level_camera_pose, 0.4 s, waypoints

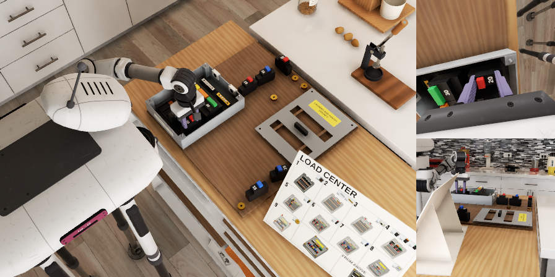R -150 1388 967, 0 100 0, -79 0 -62, 39. Base. Camera 1476, -5 84 54, 100 6 0
R463847492500600500421500438039 B500500500

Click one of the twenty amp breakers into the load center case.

R463850492500600500421500438029
